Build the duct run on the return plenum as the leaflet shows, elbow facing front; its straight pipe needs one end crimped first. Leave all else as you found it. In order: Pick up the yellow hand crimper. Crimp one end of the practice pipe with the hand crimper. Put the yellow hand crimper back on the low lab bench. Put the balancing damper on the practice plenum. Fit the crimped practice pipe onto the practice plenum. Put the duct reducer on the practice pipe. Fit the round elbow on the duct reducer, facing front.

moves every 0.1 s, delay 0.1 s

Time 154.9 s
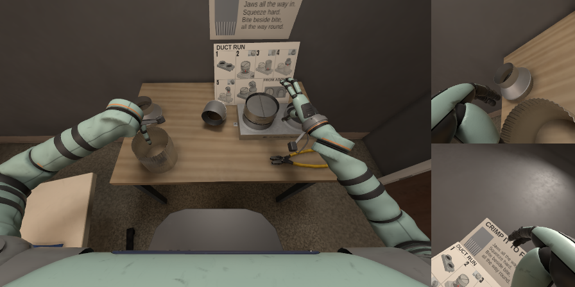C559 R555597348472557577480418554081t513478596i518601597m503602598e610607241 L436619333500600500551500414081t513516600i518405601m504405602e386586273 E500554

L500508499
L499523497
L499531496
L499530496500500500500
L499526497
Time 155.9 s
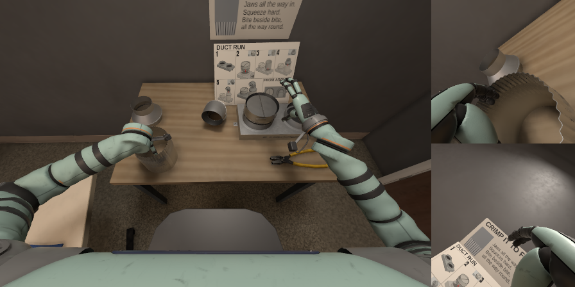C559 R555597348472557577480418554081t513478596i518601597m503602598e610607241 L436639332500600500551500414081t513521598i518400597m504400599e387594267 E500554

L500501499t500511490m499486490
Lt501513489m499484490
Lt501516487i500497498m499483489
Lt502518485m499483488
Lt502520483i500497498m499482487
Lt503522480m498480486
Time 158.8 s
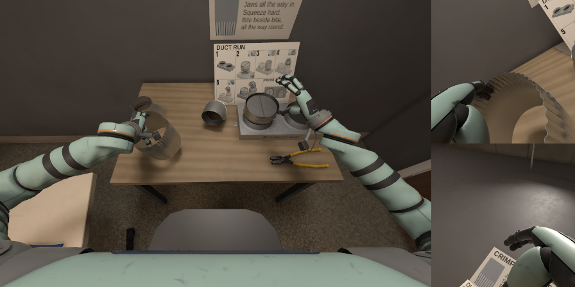C559 R550590346441544568478410538081t513488601i518591603m503593603e618597246 L443620333515597521531515406081t500517596i517390590m503392593e380586262 E500554

R494491497503488505500 L512485499512512493500t513533465
R495491497504489505500m500501500 L511485500512511493500t513533465e491491489
R494491497504489505500t500499500 L512485500512512493500t513533465
R494491497503489505500 L512485500512512492500t514533465
R494492498503489505500 L511485500512512492500
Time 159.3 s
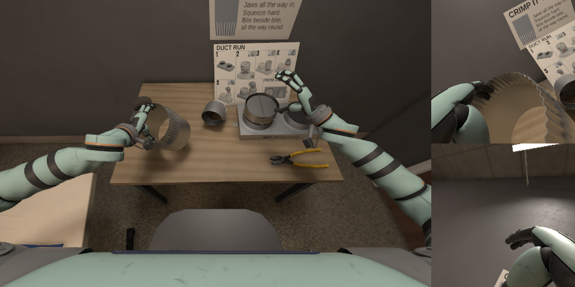C559 R546586344424533556480406527081t513484600i518595601m503596602e621592252 L450612333533587536513533407081t500518596i518390590m503392593e375582256 E500554

R494491498504489505500 L511485500512512493500t514533465i505492494m499474474
R494491497504489505500 L512485500512512493500
R494491497503489505500 L512486500512512492500t514533465
R494491497503489505500 L512486500512511492500i504492493
R494491498504489505500 L511485500512511493500t514533465m499474474
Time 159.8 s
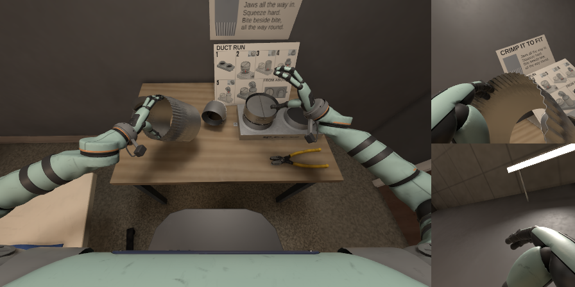C559 R542582343411522541484403517081t513483600i518595601m503596602e619590260 L457604334553573544498553415081t500518596i518390590m503391593e374583251 E500554

R493491498504489505500 L511485501512512493500
R493491498503489505500 L512486501512512493500t514533465
R494491497503489505500 L512486501512512492500t514533465i503491493
R494491497504489505500 L512485500512512492500t514533465
R493491498504489505500 L512485500512511493500t514533465
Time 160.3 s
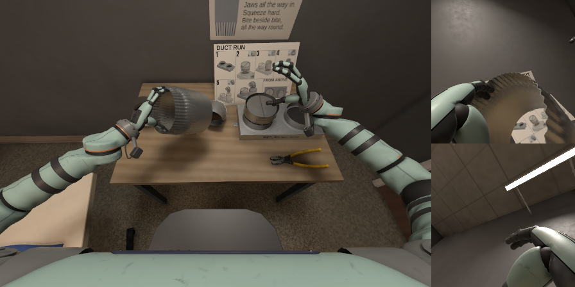C559 R539577342403511522491401508081t513483600i518595601m503596602e615590268 L464597335571554544489571431081t500518596i519390590m503391593e378591249 E500554

R493491498504489504500 L512485501512511493500i503491492
R493491498503489504500 L512486501512512493500t514533465m500474474
R494491498503490505500 L512485501512512493500
R496494498502494503500 L512485501512512492500t514533465
L512485501512512492500t514533465e522516515
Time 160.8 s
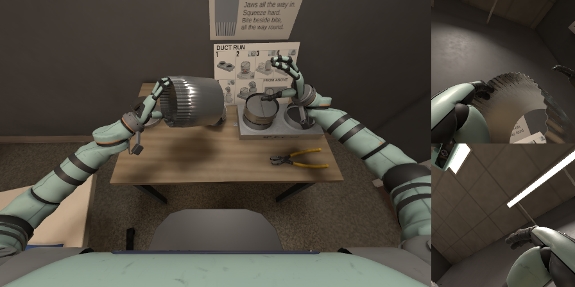C559 R535573340400501502499400501081t513483600i518595601m503596602e609590277 L472589336586535537485586451081t500518596i518390590m503391593e387601252 E500554

L513485501511512493500t514533465e522513517
L513485501511511493500t514533465i503491491e521509520
L513485502512511493500t514533465e520506523
L512485502512512493500t514533465i502490491e521504525
L512485502512512493500t514533465i502490492e521501526
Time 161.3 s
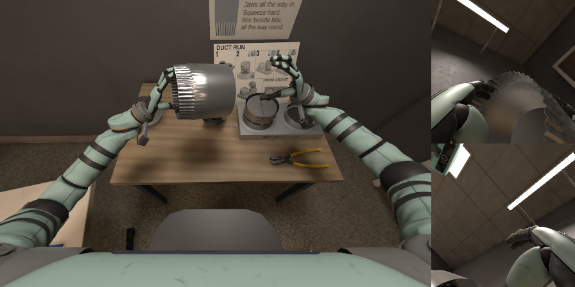C559 R534572340400500500500400500081t513483600i518595601m503596602e608590278 L479581337596517522489596475081t500518596i519390589m503391593e398607262 E500554

L513485502511512493500t514533465
L513485502511512493500t514533465i501490492
L512486501511510494500m501474475
L508490500507506496500t514533466
hold
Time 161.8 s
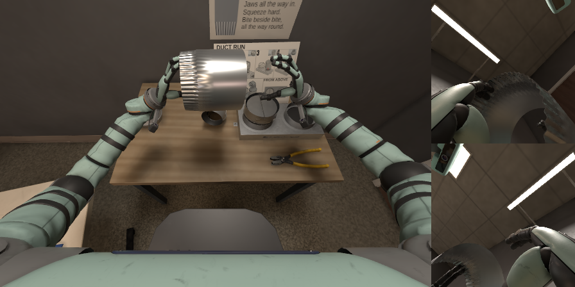C559 R534572340400500500500400500081t513483600i518595601m503596602e609590277 L486573338600502502499600498081t500518596i518390590m503391593e409605275 E500554

hold
Lt513533465
Lt513533465m502475475
Lt513533465
R498498499 Lt514533465
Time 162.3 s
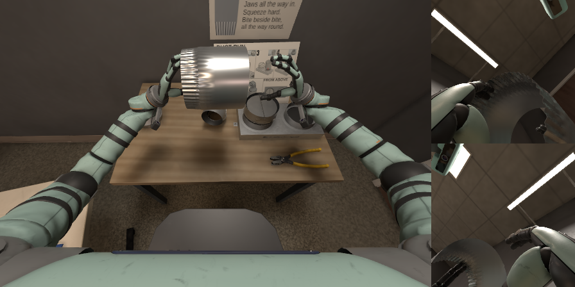C559 R534572340400500500500400500081t513483600i518595601m503596602e609590277 L487573338600500500500600500081t500518596i518390590m503391593e410605277 E500554

R484497500500499500500 Li501490491m502476475
R469495501500499499500 Lt514533465
R465495501
R468497500500500499500 Lt514533465i500490491
R472498499
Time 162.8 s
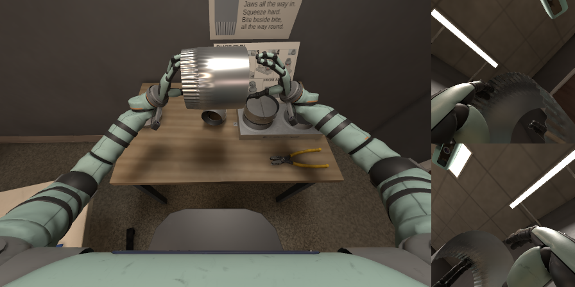C559 R524571341400501499499400500081t513483600i518595601m503596602e604591281 L487573338600500500500600500081t500518596i518390590m503392593e410605277 E500554

R476498498t500497499i500503498m500503498 Lt514533465
R484499498t501492495i500509494m500508494
R491498498t498488492i500514490m500512491 Lt514533465
R495498498t499489491i500512491m500512491
R497498499t500493493m500509493 Lt513533465
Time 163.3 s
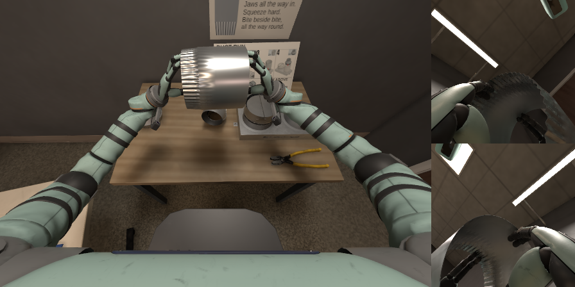C559 R513571341400501499499400500081t513476596i518603596m503602597e598593284 L487573338600500500500600500081t500518596i518390590m503391592e410605277 E500554

Rm500509493 Lt513533465i500490491m502475476
Rt501493493i500503498m500510493 Lt513533465
R500498498t500492493i500503498m500511493 Lt513534465
Rt500491492m500512493 Lt513534465i499490491
Rt500490491i500503497m500513492 Lt513534465m503475475
Rt500489490m500514491 Lt513534465
R500498499501500500500t501487489i500504497m500515490 Lt513534465
Rt502486488m499516490
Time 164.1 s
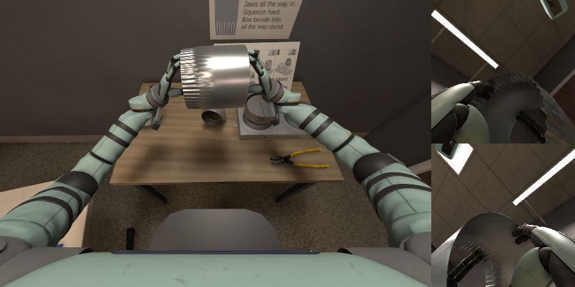C559 R512571341400502499498400501081t513475593i518609590m504605593e598593285 L487573338600500500500600500081t500517597i518390589m503391592e410605277 E500554

Rt502485487m499516489 Lt513534465
Rt502484486i500504497m499517488 Lt513534464
Rt502483485m499517488 Lt513527480i499496497m501485489
Rt501482483m499518487 L497498499t512512496i499506506m500499501
Rt501481482i500505497m499519486 L494498499t511506499i499512509m500505504
Rt500480481 L493499499t508500501i500514509m498510507
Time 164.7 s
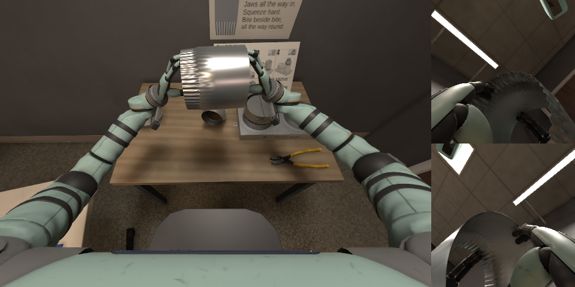C559 R512571341400502499498400500081t515475593i517609590m503606594e598593285 L486572338600500500500600501081t506518598i518391592m505394595e410605277 E500554

Rt500480479m500520484 L494499499t505496503i500508504m498504502
Rt501479478i500506495m499521483 L495499498t503482506i500514505m500509502
Rt501479477m499522483 L496499498t503467506i499522505m500512502
Rt503478476m498522482 L497499499t503468504i499521505m500512503
Rt504477475i500507495m498523482 Lt500518494i501490498m500496501
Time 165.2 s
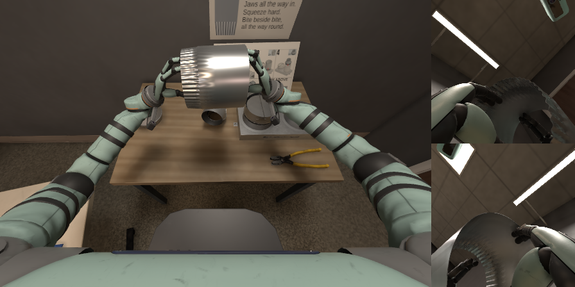C559 R512571341400502499498400500081t510475593i518608591m504606593e598593285 L483573338600500500500600500071t513496605i517417603m504408600e408605276 E500554

Rt506477474i500507494m498523481 Lt499524495i501486498m500492500
R500498499500500500500t506476473i501507494m498524480 Lt499526493i501485496m500494500
Rt507476471m498524479 L497498499t499510496
Rt506475470i501508493 L483498499
Rm498525478 L468498498
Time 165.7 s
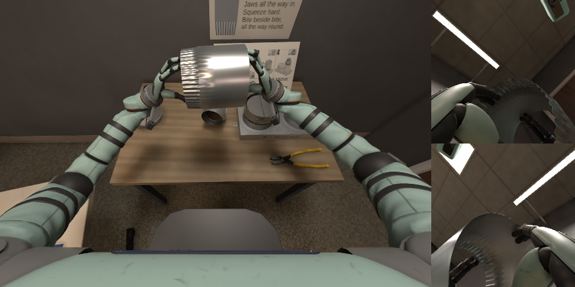C559 R512571341400502499498400500081t508475592i518608591m504607594e598593285 L481573338600500500500600500081t513516600i518405600m503403601e407604276 E500554

Rt507475470 L462498498t500501500
R499498498i501509493m497525477 L464498499
Rt508475469m497525476 L478499499
Ri502510492m498525475
Rt512474470 L501498499
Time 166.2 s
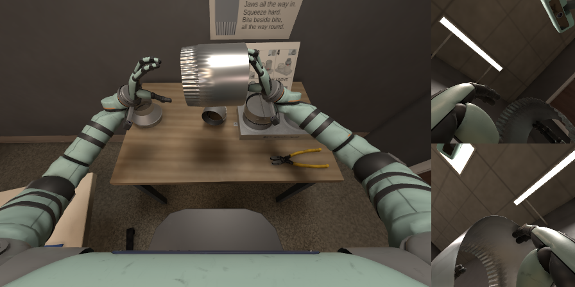C559 R512571341400502499498400500081t499475591i516608590m503608593e598593285 L466573338600500501500600500081t513518600i518404600m503403601e399601272 E500554

Ri504510492m499525475 L501498499
hold
Rt512473469i505510492
Rt512473469m500525476 Lt500499501i500502502m500501501
Rt512473469 Lt500496502i500504503m500503502
Rt512473469i506510492 Lt500494503i500506503m500505503
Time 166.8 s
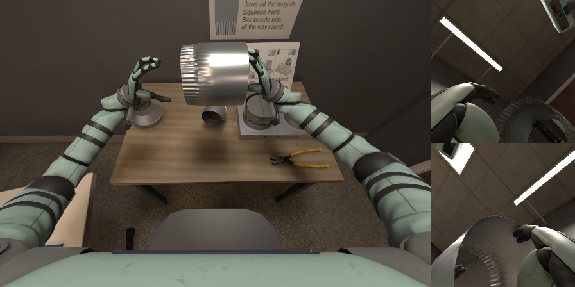C559 R512571341400502499498400500081t500476592i516609590m503609592e598593285 L466572338600500500500600500081t513518600i518404600m503403601e399601272 E500554

Rt512473469 Lt500494503i500506503m500506503
Rt512473469
hold
Rt512473469m498523476 Lm500501501
hold
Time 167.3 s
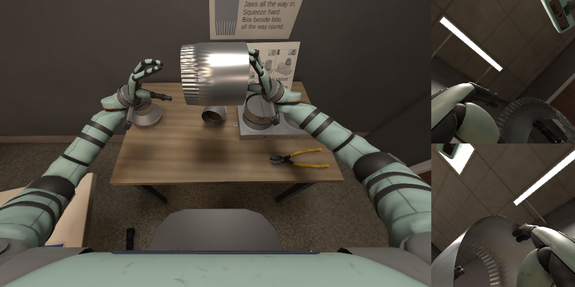C559 R512571341400502499498400500081t500477593i517610590m504610592e598593285 L466572338600500500500600500081t512511603i518411604m503410605e399601272 E500554

R502498499498502499500t512473468i506510491 L497502501497498500500t500495501i500504501m500506500
R505498499494507497500t512473468 L491509506491493500500t500490501i500510501m500512500
R507497499492510495500t512473469m497523477 L485515509486489500500t500486501i500512501m500512500
R507497499491511495500t512473469 L483516510484488501500t500487500i500512500m500512500
R507497500490512495500 L483516511484488501500t500488500i500511500m500512500
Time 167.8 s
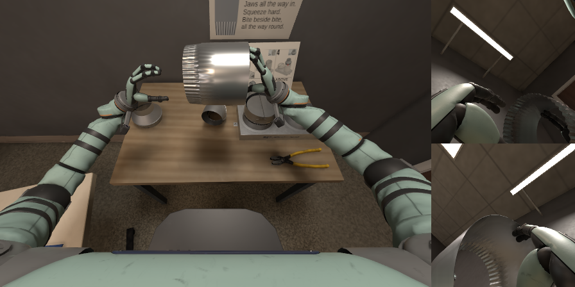C559 R514571341401509510492401510081t500477593i518610590m504610592e603592281 L461578342599501512501599484064t513499605i518422606m504422605e397603267 E500554

R507497501490511495500t512473469 L484517511484488500500t500488500i500511500m500512500
R507498501490511494500i506511491m496523477 L484517511484488500500t500494500i500506500m500505500
R509497501490512494500t512473469 L484516512484488500500t500495500i500504500m500505500
R512496502491511495500 L484516511484488501500m500501500
R515497504491511495500t512473469m496523477 L484516511484488501500t501485498i500510499m500506499
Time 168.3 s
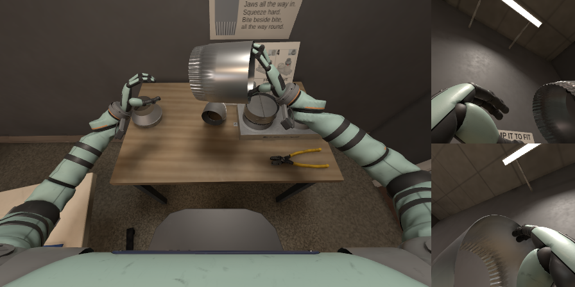C559 R518571343407524528486406532081t500477593i517610590m504610592e611591273 L452588350594508532507589456040t512487605i518434606m504434605e393605258 E500554

R519497506490511495500 L484516511484488500500t501500500i500502500m500501500
R523496508490511495500t512472469i506511490m495523477 L484516511484488500500t500501500m500501500
R527497510491512494500 L484515512484487501500i500497500
R531497512491512494500t512472469 L484515512484488501500
R534496513491511495500 L484515512484488501500t500501500
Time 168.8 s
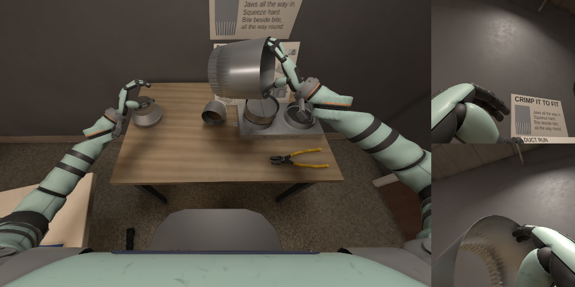C559 R531571349418540541485416552081t500477593i517610590m504610592e619584268 L442598357585522548519572433035t513484604i518437605m504437605e390604252 E500554

R535496514491511495500t512472469i507511490 L485516512484488501500
R535497514490511494500i508511489 L485516512484488501500
R534497514490512494500t512472469 L484515512484488501500
R534496514491512494500 L484515512484488501500
R534496514491511494500t512472469 L484515512484488501500
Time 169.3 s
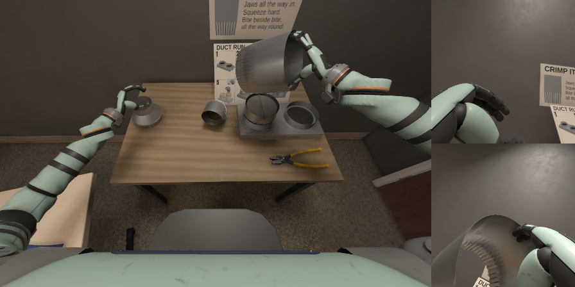C559 R551571358433557547490429570081t500477593i517610589m503610592e628568264 L433608365574538556535550420035t513485604i518437605m504437605e386600252 E500554

R534496514490511494500i508511490m496522477 L484515512484488501500
R534497514490512494500t512472468 L484515513484487501500
R534496514491512494500t512472468 L484515513484488501500e495484518
R535496514491511493500t512472468 L484515512484488501500e495482520
R535496514490511493500t512472468 L483515513484488501500e499484521
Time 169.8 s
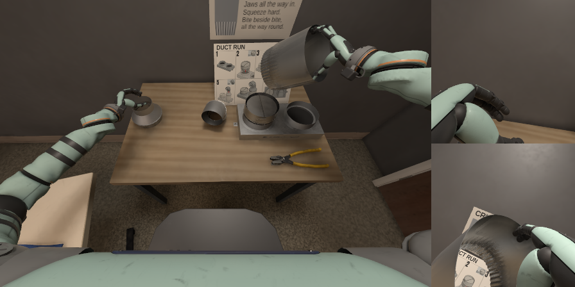C559 R570571366450573548499445583081t500477593i517610589m504610591e630548263 L424618372560556557553525419036t513485604i518437605m504437605e383593259 E500554

R534496513490512494500t512472468 L484515513484488501500
R532497513491512494500t512472468 L484515513483488501500
R529502513491511493500t512472468 L484515513483488501500
R526506511490511493500t512472468i509511491 L487511511487491501500
R522511510490512494500t512472468m495522478 L494504505493495500500
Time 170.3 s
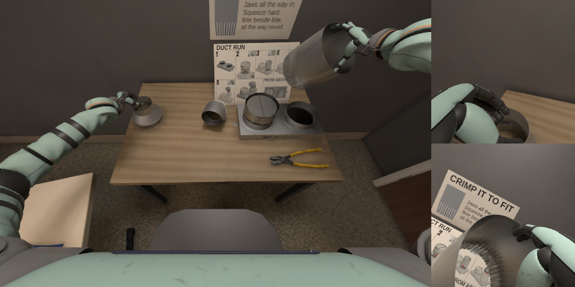C559 R589573374469586541512461591081t500477593i517610589m504610591e628538266 L415628380548573549570502428036t513485604i518437605m504437605e385587271 E500554

R517516508491512494500t512472468i509510491 L498499500
R512521505491512493500
R508525504490512493500t512472468m496522479
R506529504490511494500i506511490e490508519
R505531503491511494500t512472468 L500499499
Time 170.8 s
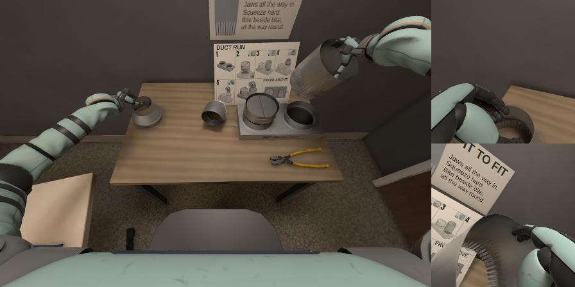C559 R597585378487595527529477593081t500478593i519610590m503611591e625540274 L414629381547574548572499430036t513485604i518437605m504437605e386586273 E500554

R505531503491511493500
R505531503490511493500t512471468
R504532503490511494500i505510490m497521480
R503530502493509495500t512471468
R501527501496506496500
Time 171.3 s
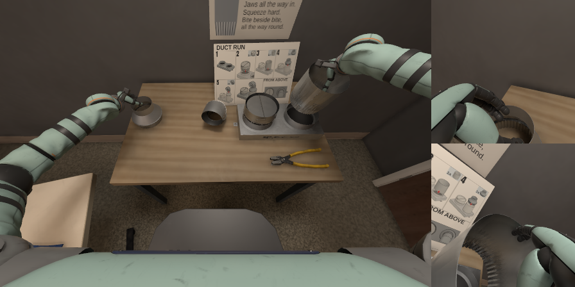C559 R601603379502599510546490588081t500478594i519610590m503612591e618546285 L414629380547574548572499430036t513485604i518437605m504437605e386586273 E500554

R500519499i504510490
R500507498t512471468m498520481
R499500498i503510491
R499498499500500500500m498519481
Rt512471468m498519482
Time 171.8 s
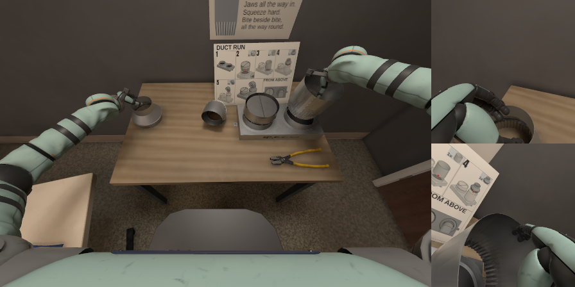C559 R601611380505600508549491587081t500478594i519611589m502612591e615551288 L414629380547574548572500430036t513485604i518437605m504437605e386586273 E500554

Ri502510492m499519482
hold
Rt512471467i502509491
R500497498t512471468
R500499499499500499500m500519483
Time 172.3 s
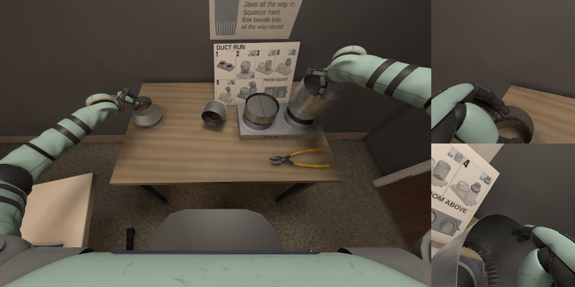C559 R601611380504600507549491587081t500478594i519610590m502611591e615551288 L414629380547574548572499430036t513485604i518437605m504437605e386586273 E500554

R501503501497500498500i501509492
R501507502495500497500t512471468
R501508502494501496500m501518483
R501506502495501496500i500509492
R500502500t512471467
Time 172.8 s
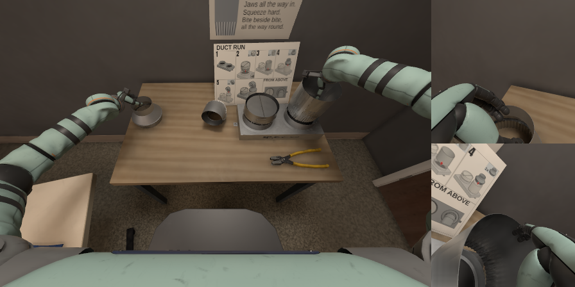C559 R602615381509600499549496587081t500478594i519610589m502611591e612553291 L414629380547574548572500430036t513485604i518437605m504437605e386586273 E500554

Rt512472468m502518484
Ri499509493
Rt512472468
R500498499m502518484
Rt512472468i499509492
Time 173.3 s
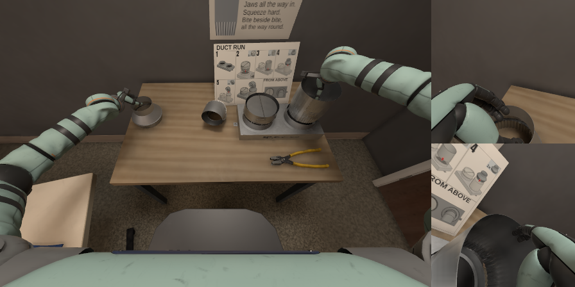C559 R602615381510599498549496587081t500478593i519610590m502611591e611553292 L414629380547574548572500430036t513485604i518437605m504437605e386586273 E500554

hold
Rt512472468m503518485
Ri499509492
R499499499t512472468
R499501499t512472468
R499503499i499509492
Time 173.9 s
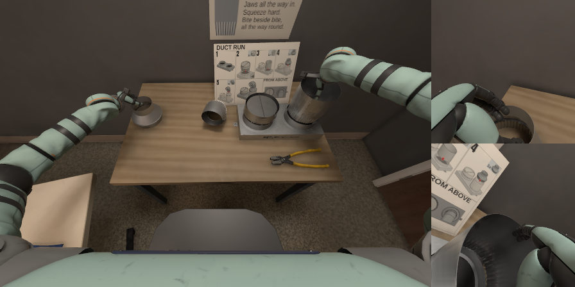C559 R602616381510599498549496587081t500478593i518610590m504611591e610553292 L414629380547574548572500430036t513485604i518437605m504437605e386586273 E500554

R499503499t512472468
R499502498
R499502497t512472468m502517484
R499502496
R499502497t512472468i499508491
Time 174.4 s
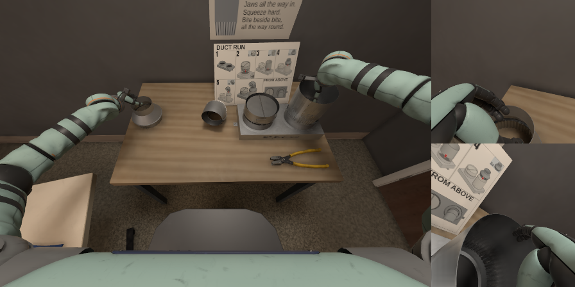C559 R602619381510599498549496587081t500478593i517610590m504611591e610555293 L414629380547574548572499430036t513485604i518437605m504437605e386586273 E500554

R500502499499500500500t512472468
R501502501498500501500t512472468
R502501502497500502500t512472468i501508493
R502501503497500503500t512472468
R502501503497500502500t512472468i502507494m500518484
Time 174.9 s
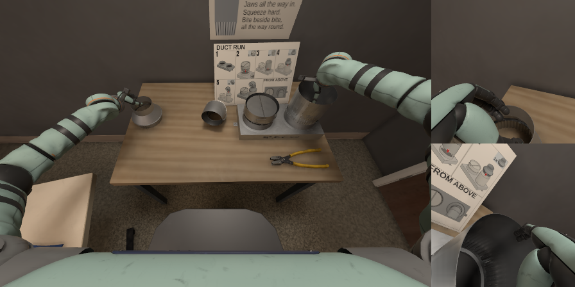C559 R602621381508600495549500587081t500477593i516611588m505610591e609556293 L414629380547574548572500430036t513485604i518437605m504437605e386586273 E500554

R502500502497500502500t512472468i502507494
R501501501t512472468i502507495
R501502500t512472468m499518484
R501503499t512472468i503507495
R500503499t512472468i503507495
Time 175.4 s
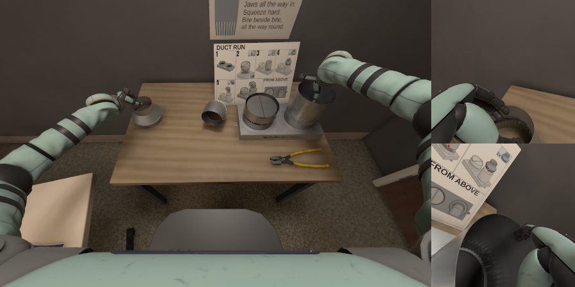C559 R603623383506599491549505587081t500477593i516611589m505610591e606558295 L414629380547574548572499430036t513485604i518437605m504437605e386586273 E500554

R499503499t512472468m498518484
R500503498t512472468i504507495
R500502498t512472469i504507495m498519484
R500502499499500500500m498519484
Rt512472469i505506495
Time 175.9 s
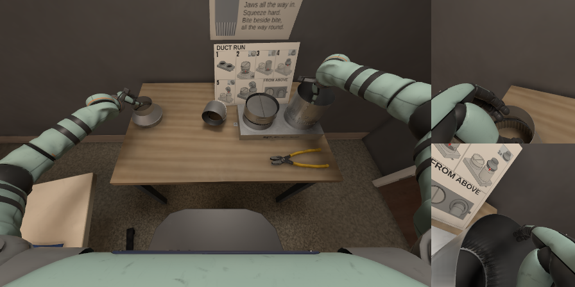C559 R603625383506600492549504587081t500477593i516610590m504610591e606559296 L414629381547574548572500430036t513485604i518437605m504437605e386586274 E500554

Rm497519484
Rt513479484i504499501m498510493
R501499499t513493499i502495505m499499502
R501496499t513497501i501494505m499497503
R500495499t509498500i500492505m500496503e498495503
R499494499i500494504m500495504
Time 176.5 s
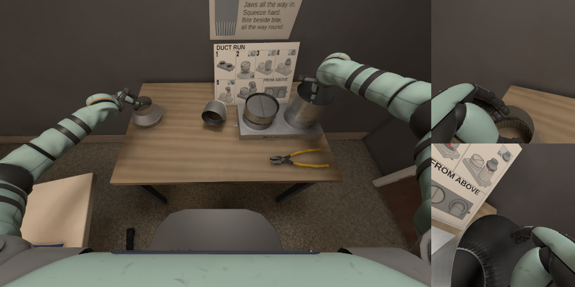C559 R603624383506599492549504587081t510476595i518605594m503606595e606559296 L414629381547574548572499430036t513485604i518437605m504437605e386586274 E500554

R499493498t502500500
R500493498t501502501m500497502
R500495498t500502502i500499501m501500500
Rt500509504i499492503m500495501
Rt501521508i499484505m500491503
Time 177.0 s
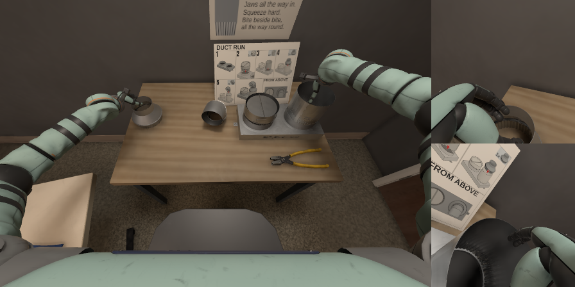C559 R603622383506599491549505587081t513477596i518600598m503602598e606557296 L414629380547574548572500430036t513485604i518437605m504437605e386586273 E500554

Rt500501500i500500499m500501500
R500496499t500494498i500507497m500503500 L500500499
R499481498 L502510500
R497464497502499500500 L504522501
R488462489508494500500t500498499 L505525501
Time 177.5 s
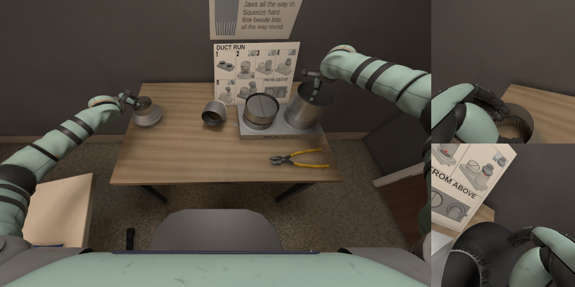C559 R603617383506599492549504587081t513480598i518599598m503600599e607555295 L414632381547574548572499430036t513485604i518437605m504437605e387587273 E500554

R476469479515488500500 L505523502
R468479471520484500500 L505519502
R465487469522482501500 L504516502e511506507
R463492469523481501500 L503515502
R462493469523480501500 L504514502t500498500i500502500m500502500
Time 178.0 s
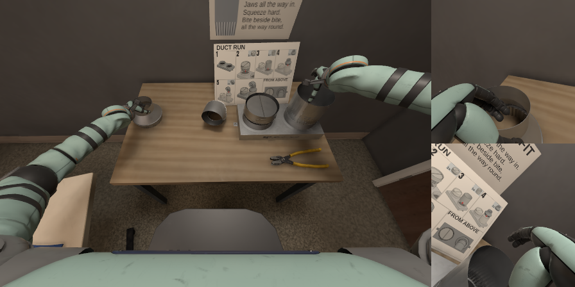C559 R588604372505596526526473593081t513479598i517600598m503600599e621548281 L417644383547574548572499430036t513485604i518437605m504437605e393593276 E500554

R462493469523480501500 L502508501t500495500i500505500m500505500
R463493469523481501500
R463493469523481500500e508518481 Lt500496500i500505500m500505500
R463493469524480500500e505520484 Lt500496500i500505500m500505500
R463494470524480501500e503525486 L500499499i500505500m500505500
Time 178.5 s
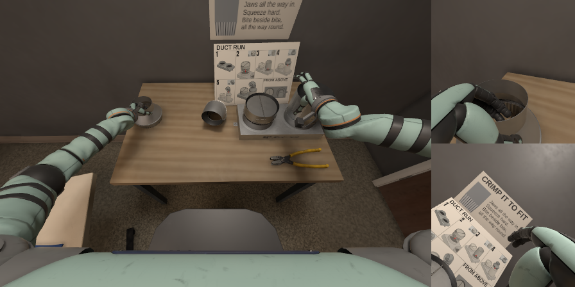C559 R568599357489576564494436576081t513479598i517600598m503600599e628555268 L417648383547574548572500430025t513480604i518442605m504442605e396595277 E500554

R465495472522481501500e501526488 Lt500496500i500505500m500505500
R477496481515488501500 Lt500496500i500505500m500505500
R491498492506495501500 Lt500496500i500505500m500505500
R498500498 Lt500496500i500505500m500505500
Lt500496500i500505500m500505500
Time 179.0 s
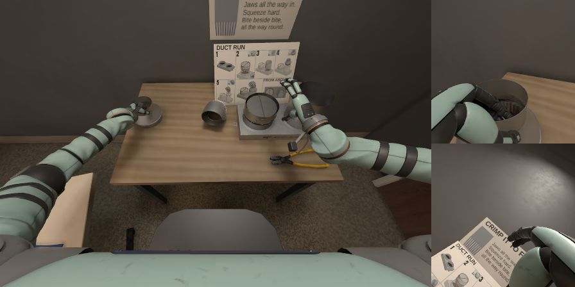C559 R555597348473557577480418554081t513479598i517600598m503600599e629564263 L417648384547574548572500430012t513474604i518450605m504450605e396595277 E500554

Lt500496500i500506500m500505500
Lt499496500i500506500m500505500
Lt499495500m500505500
Lt500495500
Lt501494498i500506498m500502499
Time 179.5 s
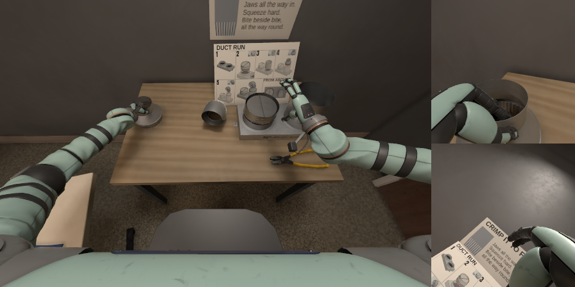C559 R555597348472557577480418554081t513479598i517600598m503600599e629565262 L417648384547574548572500430001t513470605i518456606m504457606e396595277 E500554

Lt502480491i498515493m500506496
Lt504468482i497523487m501511493
Lt505464477i496525485m501512492
L500497499t505464477m502513492
L500494499
L500490499t506465478i497525485
